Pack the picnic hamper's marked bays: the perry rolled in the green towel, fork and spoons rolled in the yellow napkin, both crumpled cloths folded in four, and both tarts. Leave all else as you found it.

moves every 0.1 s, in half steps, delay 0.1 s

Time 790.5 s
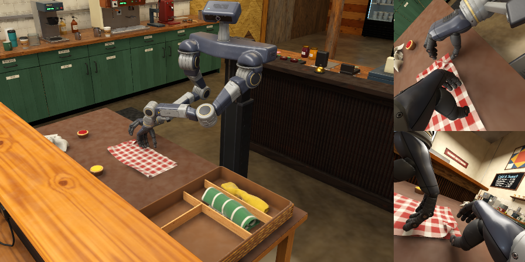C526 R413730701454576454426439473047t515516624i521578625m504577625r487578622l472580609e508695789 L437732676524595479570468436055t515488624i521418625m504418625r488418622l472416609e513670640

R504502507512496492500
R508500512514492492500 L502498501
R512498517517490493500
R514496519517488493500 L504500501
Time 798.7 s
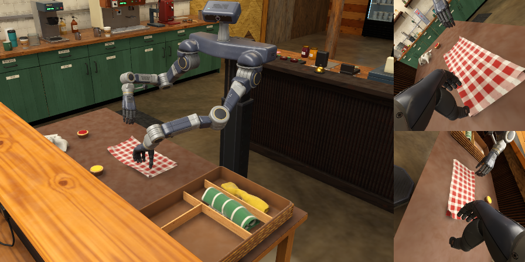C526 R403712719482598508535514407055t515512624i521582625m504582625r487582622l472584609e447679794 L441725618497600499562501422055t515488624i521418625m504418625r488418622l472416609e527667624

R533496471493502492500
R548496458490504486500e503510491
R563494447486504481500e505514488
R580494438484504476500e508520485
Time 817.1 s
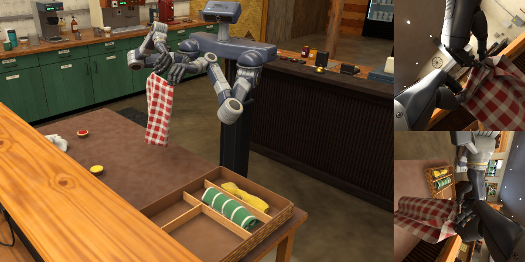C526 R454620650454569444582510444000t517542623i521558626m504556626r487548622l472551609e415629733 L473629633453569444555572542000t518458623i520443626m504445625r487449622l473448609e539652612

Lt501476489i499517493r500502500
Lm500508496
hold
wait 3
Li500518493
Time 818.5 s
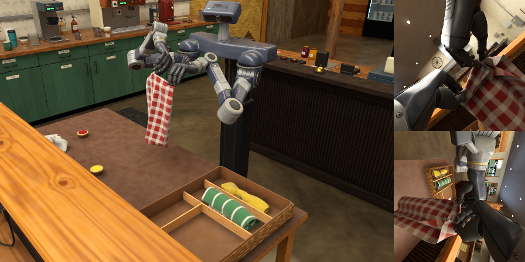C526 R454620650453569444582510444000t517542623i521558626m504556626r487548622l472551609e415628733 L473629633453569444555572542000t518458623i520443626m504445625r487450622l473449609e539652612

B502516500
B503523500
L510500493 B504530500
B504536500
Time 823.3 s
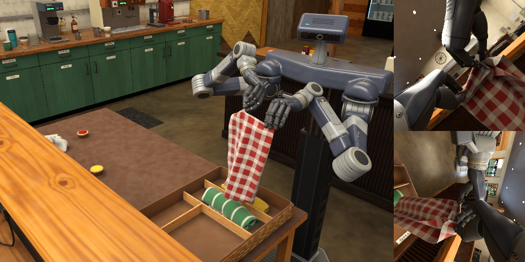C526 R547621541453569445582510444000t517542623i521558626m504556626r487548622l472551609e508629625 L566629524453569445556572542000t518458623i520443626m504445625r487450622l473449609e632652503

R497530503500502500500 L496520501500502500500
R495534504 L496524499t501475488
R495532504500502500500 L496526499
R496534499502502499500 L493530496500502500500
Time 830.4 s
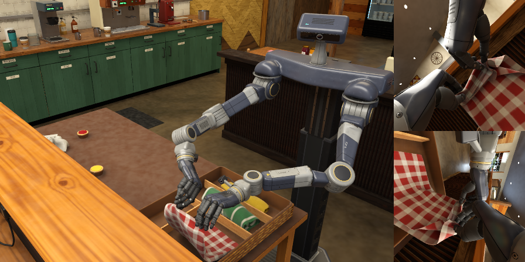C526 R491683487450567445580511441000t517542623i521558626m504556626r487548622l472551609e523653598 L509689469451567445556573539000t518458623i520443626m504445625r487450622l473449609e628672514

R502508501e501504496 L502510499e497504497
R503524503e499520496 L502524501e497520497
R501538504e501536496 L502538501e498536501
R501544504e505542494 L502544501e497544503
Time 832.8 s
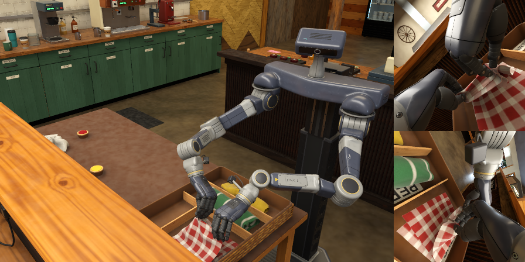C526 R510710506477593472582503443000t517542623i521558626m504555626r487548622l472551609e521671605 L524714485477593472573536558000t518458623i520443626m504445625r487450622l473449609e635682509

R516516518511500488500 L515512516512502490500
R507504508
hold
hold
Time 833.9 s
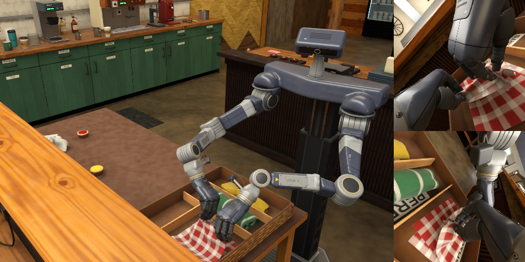C526 R513713510484596479582501443000t518542623i521558626m504555626r487548622l473550609e521672605 L527717488483596479576527559000t518458623i520443626m504445625r487450622l473449609e635682508

R492524523508500493500 L489520518508498491500
R488530529510500491500 L485522521510500491500
R489530526510500491500 L487522521510500491500
R494538521513500488500 L492530515511500488500
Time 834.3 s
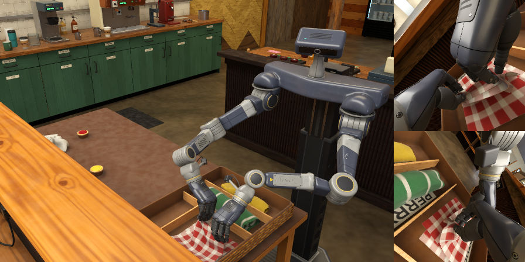C526 R511718514489598484582500443000t518542623i521558626m504555626r487548622l473550609e521673605 L524722492489598485577518561000t518458623i520443626m504445625r487450622l473449609e631681510

R502546512514500485500 L498536509514500485500e473488508
R513536500512500490500 L510528497511500488500
R520520492509500495500 L521516487506500494500
R526512488505500496500 L527510486505500496500
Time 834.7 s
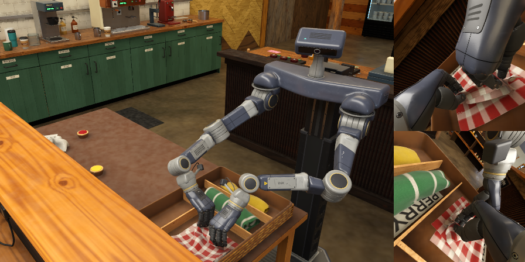C526 R513728515498600494582498443000t518542623i521558626m504555626r487548622l473550609e526671597 L525729492498600494578506562000t518458623i520443626m504445625r487450622l473449609e627680511

R526512490503500497500 L526510488505500496500
R524520495 L522518491
R518526499 L519522494
R511518503 L512514498
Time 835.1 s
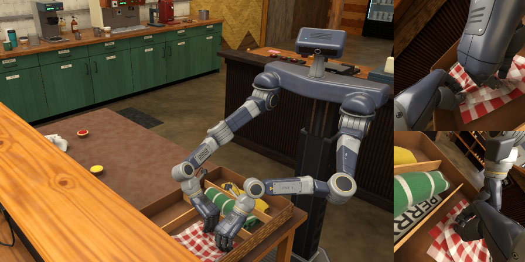C526 R517731513500600496582498443000t518542623i521558626m504555626r487548622l473550609e528671594 L530732490499600496578503562000t518458623i520443626m504445625r487450622l473449609e630681510

R506506505
hold
R501500504502500499500 L502500499
hold
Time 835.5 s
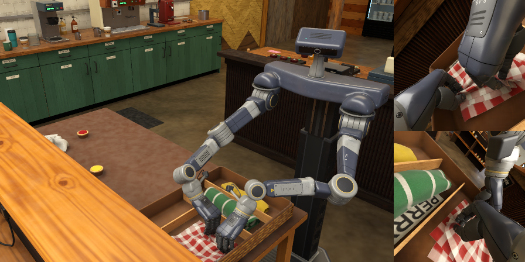C526 R518733513500600496582498443000t518542623i521558626m504555626r487548622l473550609e529673594 L531733490499600496578503562000t518458623i520443626m504445625r487450622l473449609e631683510

hold
R504502505 L502502499t501476488i500517493
R502506506t500513494i499489495m500496497r500506501l498506501 L502504499t500485493i501511495m500503498r500496500l499495500
R500506506t498494500i500504498m500508499r500514501l498513501 L504504501t498503499i501498499m500493500r500489500l498488501
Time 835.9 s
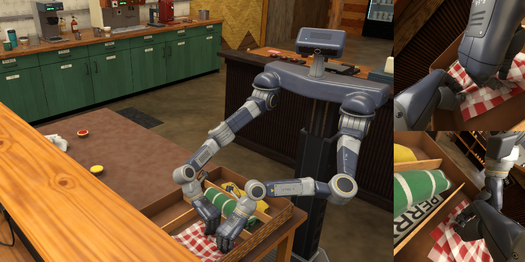C526 R518733513500600496582498443000t518542623i521558626m504556626r487549622l472551610e530672593 L531733490499600496578503562000t518459623i521443626m504445625r487449622l473448609e631683511

R498504507t497480502i500514499m500516499r499523500l499520500 L505504503t497515501i500489499m500487500r500485500l499481500
R496502507t497477502i500515499m500515499r501516499l501519499 L506502505t496518501i500488500m500487500r501490499l500485500
R495498506t498481501i500514500m500511500r501509499 L506500505t497517501i500488500r501490500l501490499
R498498507t499487500i500509500m500504500r500505500l501506499 L506500506t498512500i500491500m500497500
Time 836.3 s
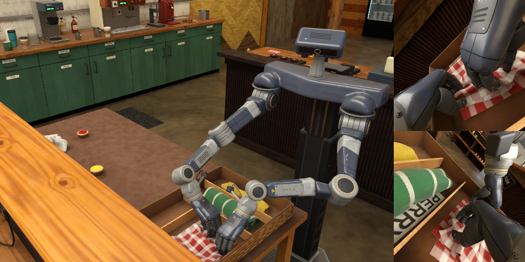C526 R517734514500600497582498443031t515525624i521571625m504571625r488569622l472572610e530672593 L532734490500600496578503562024t515472624i521434625m504433625r488436621l472430610e632683511

R498498507498500501500t500491500i500501500r500504500 L506500506l500499500
R497498509 L506500506t500504501i500496501
R497498509t501501500i500501500r500498500l500498500 Lt501493500i500501501m500501500r500503500l500504500
R498498507t501513499i500498500m500498500l500497500 L506500505t502481497i500508499m500504499
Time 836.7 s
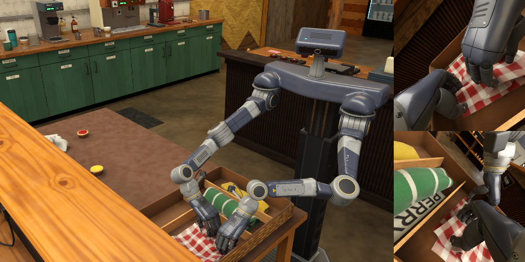C526 R515734515500600496582498443044t514515624i521575625m504573625r488573622l472575609e529672594 L532734491499600496578503562036t514480624i521427625m504431625r488431622l472428610e633684510

R498498507t502524496i499492499m500496499 L506500506t503471492i500513497m500506498
R498498507t503530492i499487498m500493498 L506500506i500512497m500506498r500502500l500502500
R498498507t502518495r500497500l500498500 L506498505t501492498i500506499m500504500r500503500l500503500
Rt500503500i500496500m500496500r500495500l500496500 Lt499504503i500501501m500501501r500504500l500504500
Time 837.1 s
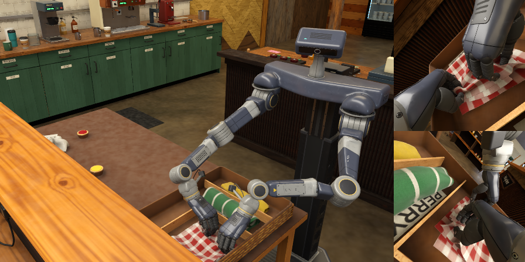C526 R514734516500600496582497443006t517544618i520565623m504567623r487570622l472572609e529672594 L533734492499600496578503562003t517455619i521437624m504437623r488435622l472433609e634685510

R502498506t499493504i500500501r500494500l500495500 Lt499507504i499500501r500504500l500504500
Rt498491504i501502501m500498501l500495500 L502500501t499509504i500499501m500500501r500504500l500504500
Rt499493503r500496500l500496500 Lr500504500l500503500
Rt499495502l500497500 Lm500501500l500503500
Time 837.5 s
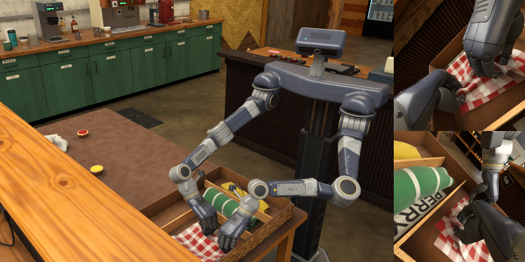C526 R514734516500600496582497443013t516537622i521565624m504566625r487564622l472567609e529672595 L534734492500600496578503562011t516463623i521437625m504437625r488439622l473437609e634685510

Rt500496501r500498500
R504500505t500497501i500501501l500498500 Lm500501500
Rt500497501i500502501r500499500 Lt500502500
R504500505 Lr500501500
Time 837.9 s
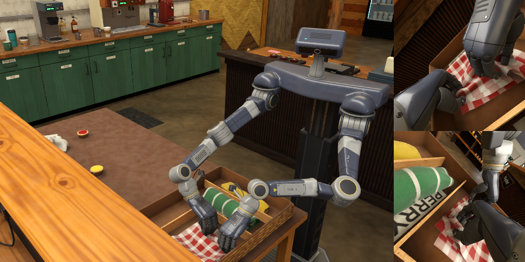C526 R514734516500600496582497443018t515533623i521566625m504566625r487562622l472564609e528672595 L534734492500600496578503562012t516464623i521437625m504438625r488441622l473439609e634685510

Rm500499500
Rr500499500 Lt500502501
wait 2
R502500506t500497500i500502500m500500501r500501500l500501501 Lt500503500i500499500m500499500r500499500
R500500506t500490501i500508501m500507501r500509501l500508502 L503500503t499507501i500496501m500496501r499494500l499496500
R498500509t500480501i500516501m500516501r500518500l500519501 L505500503t499511501i500492501m500491501r499488500l499490500
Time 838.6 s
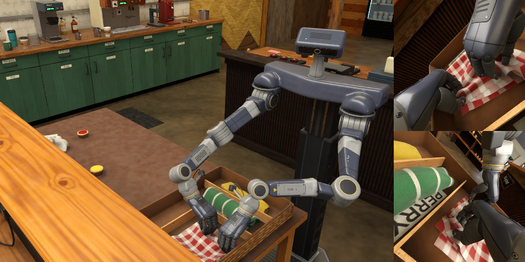C526 R514734516500600496582497443019t515531624i521566625m504566625r487562622l472563609e528673595 L534734492500600496578503562013t516465624i521437625m504438625r488442622l473439609e634685510

R498498509t500478500i500518500m500517499r500521499l499522499 L505500503t500512500i500491500m500490500r500487500l500487500
R498500507t500481499i500515499m500513499r500515499l500516498 L505500503t500511500i500493500m500492500r500490500l500489500
R497500505t500486499i500510499m500508499r500509499l501507499 L503500503t500509500i499495500l500492500
R499498504t500495500i500507500 L503498503t500507501r500498500l500498500
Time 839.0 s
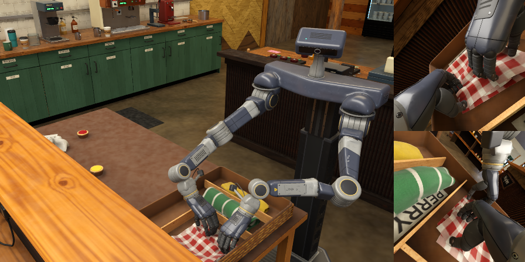C526 R513734517500600496582498443059t515510624i521585625m504583625r487583622l471586610e528673596 L534734493500600496578503562033t515476624i521428625m504428625r487428622l473426609e635685510

R498498507i500504500l501501500 L503498503
R498496507t500503500i500499500 Li500498500
R498496507m500499500 L503500503i500499500
R498498507t500502500i500497500
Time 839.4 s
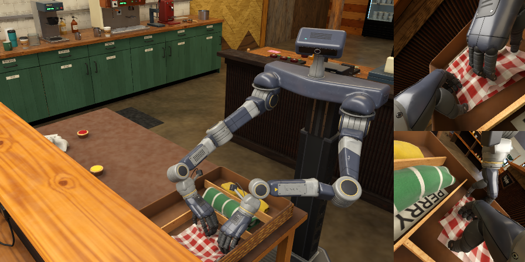C526 R512734518500600496582497443068t515506624i521590625m504588625r487587621l472589609e528672596 L535734493500600496578503562041t515482625i521425625m504427625r487426622l473424609e635685510

R498498507i500497500 L503498503t501499500m500501500r500503500l500502500
Lt501493499i500502500m500502500r500505500l500505500
Lt501488498i500505499m500503499
Lt501487498i500506499m500503499r500503500l500503500
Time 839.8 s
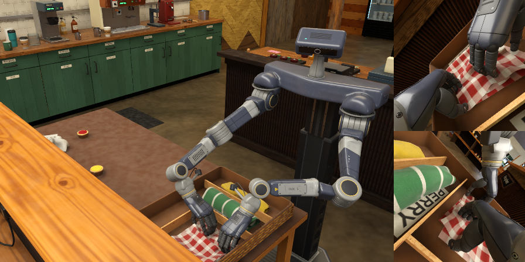C526 R511734518500600496582497443065t515507624i521587625m504587625r487587621l472589609e527672596 L535734493500600496578503562039t515480624i521426625m504427625r487429622l473426609e635685510

Lt500493499m500503499r500502500l500503500
Lt500499500i500502500m500502500r500503500l500503500
Lt500502501r500503500l500503500
Lt500503501l500503500
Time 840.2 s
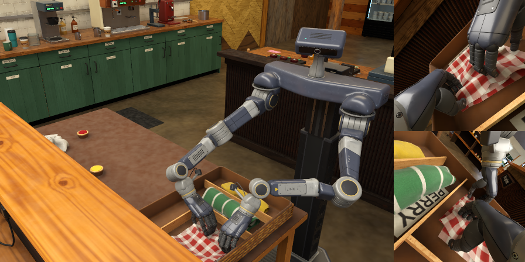C526 R511734518500600496582497443065t515507624i521587625m504587625r487587621l472589609e527672596 L535734493500600496578503562024t516470623i521431624m504431624r487433622l473431609e635685510

Lr500502500
Lt500502501m500501501
R503494503 L502494501t500502501i500500501
R503480503 L502482501r500501500l500501500e496486493
R504462505 L502464501m500502500r500502500l500502500
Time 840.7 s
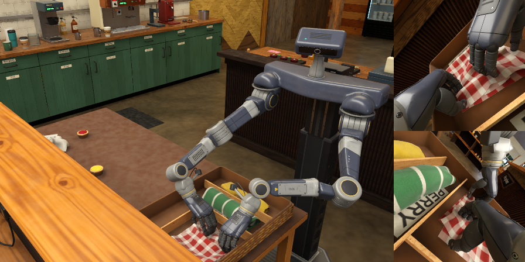C526 R511734518500600496582497443065t515507624i521587625m504587625r487587621l472589609e527672596 L535733493500600496578503562026t515472624i521431625m504432625r487436622l473434610e635685510

R504446505 L502446501t500502500m500499500r500496500l499497500
R503430510 L503430503t500506500i500496500m500494500r500491500l500491500
R498414521e471476528 L511414503r500491500l500491500
R495406531 L518406505r500494500l500494500
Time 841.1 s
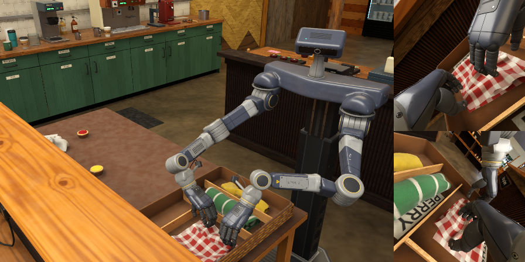C526 R511722519500600496582498443064t515507624i521586625m504587625r487587621l472589609e524671600 L535722493499600496578503562030t515476625i521430626m504431626r487432622l473430610e635680508

R494404535 L521404506e500456479
R497420530 L518420505
R498458515 L511456503
R501490504
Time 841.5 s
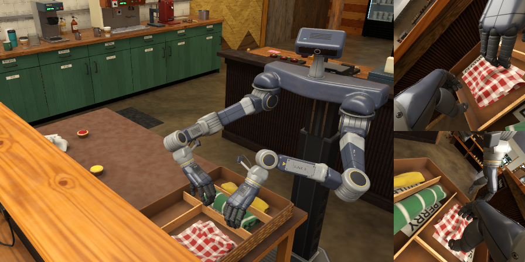C526 R509702526500600495582498443064t515507624i521586625m504587625r487587621l472589609e517665608 L539701494499600496578503562037t515479625i521427626m504427626r487426622l473425610e636672503

hold
hold
hold
R503498503
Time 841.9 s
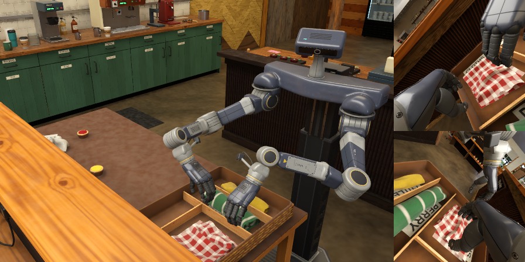C526 R509702526500600496582498443064t515507624i521586625m504587625r487587621l472589609e517665607 L539701494500600496578503562037t515479625i521427626m504427626r487426622l473425610e636672503

L503498503
L503500503
hold
hold
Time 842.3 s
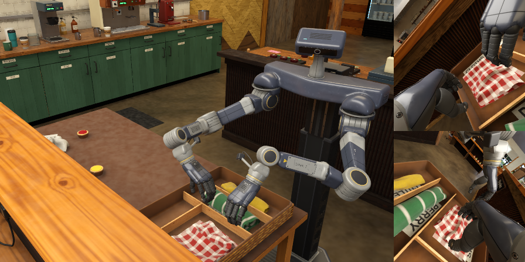C526 R509702526500600496582498443064t515507624i521586625m504587625r487587621l472589609e517665608 L539701494500600496578503562037t515479625i521427626m504427626r487426622l473425610e636672503

L501498502
hold
B500498500
B500495500
B501491500
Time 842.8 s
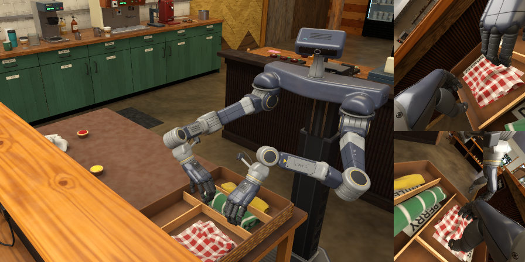C526 R509701526500600496582498443064t515507624i521586625m504587625r487587621l472589609e517665608 L539701495499600496578503562037t515479625i521427626m504427626r487426622l473425610e636672503

B501486500
B501481500
B501477499
B501474499
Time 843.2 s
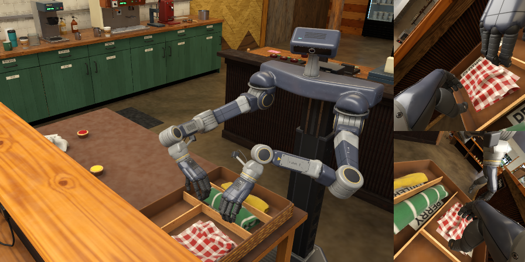C526 R503702530500600496582498443064t515507624i521586625m504587625r487587621l472589609e512665611 L534701499499600496578503562037t515479625i521427626m504427626r487426622l473425610e632672507

B501470500
B502466500
B502463499
B502459499
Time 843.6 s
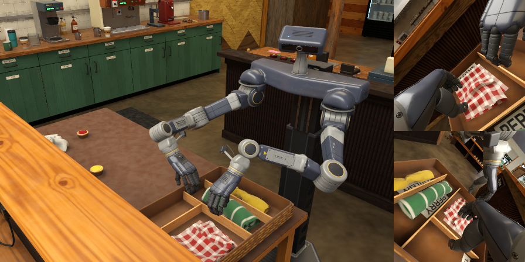C526 R493701540500600496582498443064t515507624i521586625m504587625r487587621l472589609e502665620 L523701508499600496578503562037t515479625i521427626m504427626r487426622l473425610e621672516

B502455499
B503452499
B503449499
B503446500
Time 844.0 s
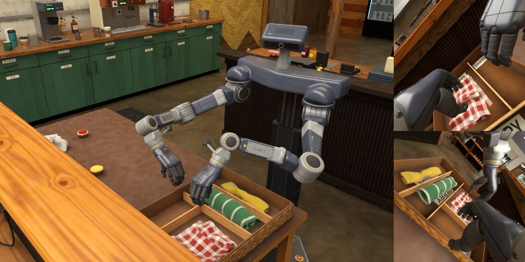C526 R474701555500600496582498443064t515507624i521586625m504587625r487587621l472589609e482665637 L504701524499600496579503562037t515479625i521427626m504427626r487426622l473425610e601672532

B503443500
B503441499
B503439499
B503437499
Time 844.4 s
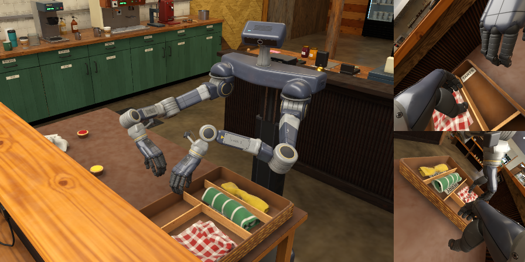C526 R456702570500600496582498443064t515507624i521586625m504587625r487587621l472589609e467665650 L486701539499600496579503562037t515479625i521427626m504427626r487426622l473425610e586672545

B503435499
B503433499
B503431499
B503430498
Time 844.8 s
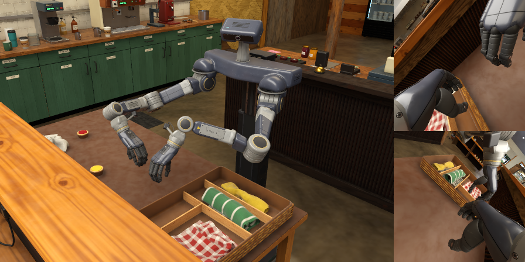C526 R430702592500600496582498442064t515507624i521586625m504587625r487587621l472589609e439665674 L460701561499600496579503561037t515479625i521427626m504427626r487426622l473425610e557672569

B504430498
B504429499
B504429499
B503429499
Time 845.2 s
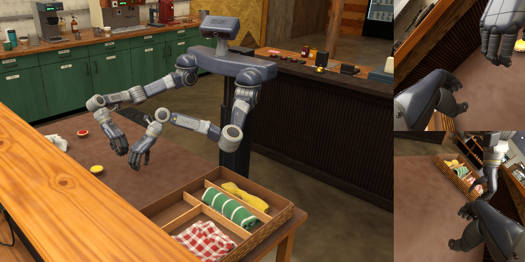C526 R409702611500600496581498442064t515507624i521586625m504587625r487587621l472589609e421665690 L438701579500600496579503561037t515479625i521427626m504427626r487426622l473425610e539672584

B503429499
B504429499
B504429499
B503430499
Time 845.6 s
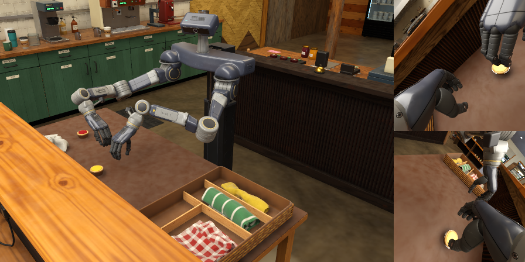C526 R384701632500600496581498442064t515507624i521586625m504587625r487587621l472589609e396665711 L414701601499600496579503561037t515479625i521427626m504427626r487426622l473425610e514672605

B503432499
B504434499
B504435499
B503436499
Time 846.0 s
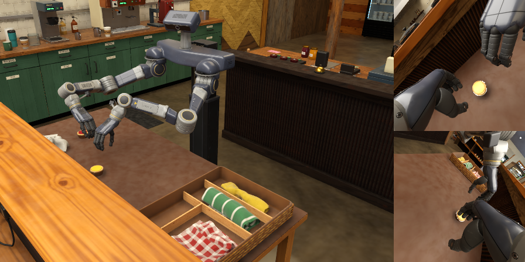C526 R360701653500600496581497442064t515507624i521586625m504587625r487587621l472589609e373665732 L390701621500600496580503561037t515479625i521427626m504427626r487426622l473425610e490672625

B503439499
B503441499
B503444499
B502446499
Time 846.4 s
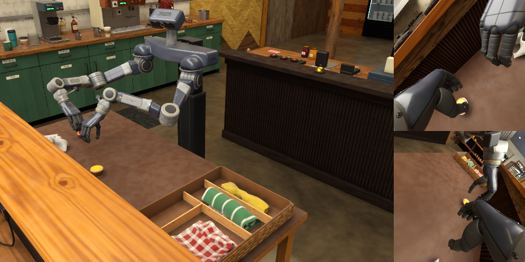C526 R337702673500600496581497441064t515507624i521586625m504587625r487587621l472589609e347665755 L367701641500600496580503560037t515479625i521427626m504427626r487426622l473425610e464672647

B502449499
B502452499
B503456500
B502459500
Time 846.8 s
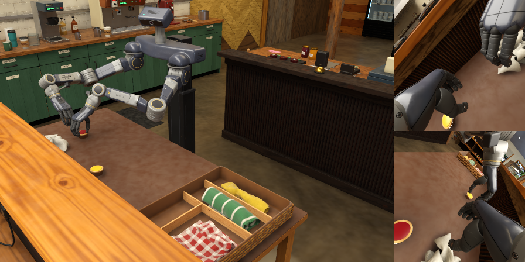C526 R321702688500600496581497441064t515507624i521586625m504587625r487587621l472589609e331665769 L350701656500600496580503560037t515479625i521427626m504427626r487426622l473425610e447672662

B502463499
B502467499
B502470500
B501474500
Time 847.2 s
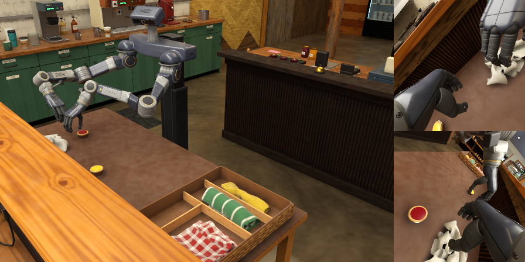C526 R309702698500600496581497441064t515507624i521586625m504587625r487587621l472589609e319665779 L338701666500600496580503560037t515479625i521427626m504427626r487426622l473425610e436672672

B501478500
B501483500
L504498499500500500500 B501487500
B500491499
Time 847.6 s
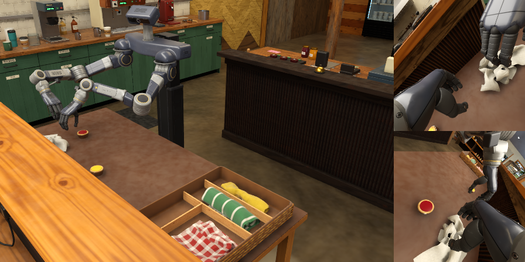C526 R303702703500600496581497441064t515507624i521586625m504587625r487587621l472589609e314665784 L332701671500600496580503560037t515479625i521427626m504427626r487426622l473425610e431672676

B500495500
hold
hold
hold
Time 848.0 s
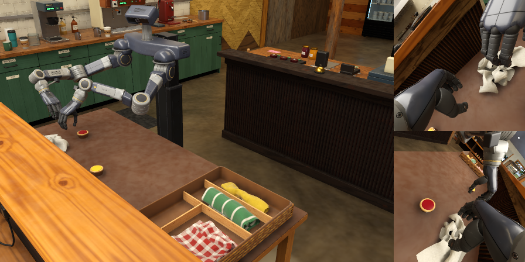C526 R302702704500600496581497441064t515507624i521586625m504587625r487587621l472589609e312665786 L331701672500600496580503560037t515479625i521427626m504427626r487426622l473425610e428671678

L502500501
hold
hold
hold
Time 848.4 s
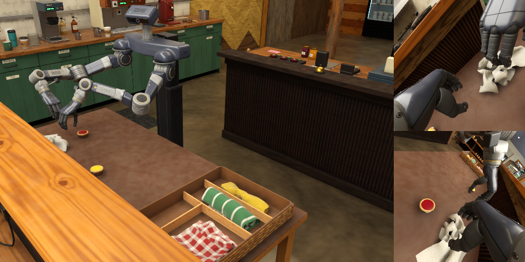C526 R302702704500600496581498441064t515507624i521586625m504587625r487587621l472589609e312665786 L331701672500600496580503560037t515479625i521427626m504427626r487426622l473425610e429672678

L502498501
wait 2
R494510506500512500500t500506500i500494500m500495500r500494500l500494500
R486522508500526500500l500491500
R482526510500530500500t500506500i500494500m500495500r500495500l500497499
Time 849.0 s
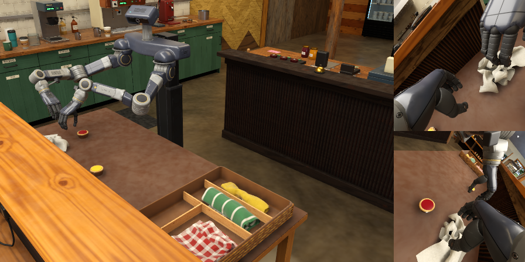C526 R301702704500600496578498438062t515508624i521585625m504585625r487586621l473587610e312666787 L332701672500600496580503560037t515479625i521427626m504427626r487426622l473425610e429672678

R482526510500530500500t500505500i500496500m500495500r500495500l500498500
R484526509500530500500t500503500i500498500m500499500
R484526509501530502500t501512499i500494500m500497500l500498500
R484526509501530502500t500503500i500498500m500499500
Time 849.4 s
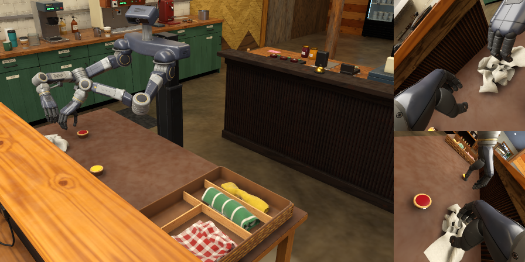C526 R297709706499600496562498421049t515515624i521579625m504579625r487579621l473581609e311673794 L331701672500600496580503560037t515479625i521427626m504427626r487426622l473425610e429672678

R482526510498530501500t500510499i500494500m500496500
R482524510498530501500t499495500i500502500m500499500e501520525
R484524509500530500500e501514523
R483526507500530500500t500493501
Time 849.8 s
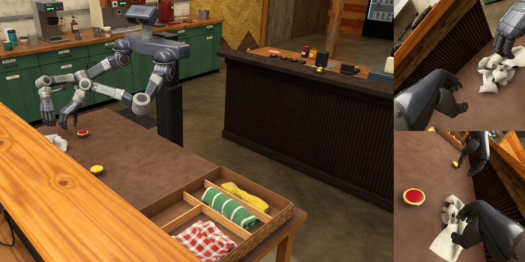C526 R292715708498600497539498408040t515521624i521575625m504577625r487578621l473580609e312679802 L331701672500600496580503560037t515479625i521427626m504427626r487426622l473425610e429672678

R483528507500528500500
R487538506501516502500
R490548503
R492552502500500500500
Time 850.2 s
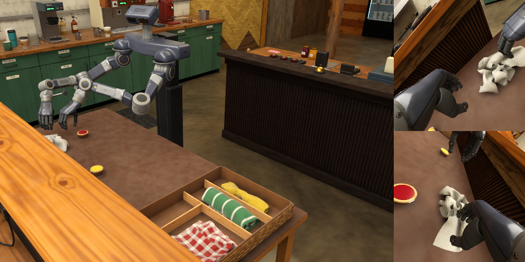C526 R288723709497600498524498403046t515516625i521577625m504577625r487578621l473580609e313683804 L331701672500600496580503560037t515479625i521427626m504427626r487426622l473425610e429672678

R494550502
R498544501
R500534500
R502524501
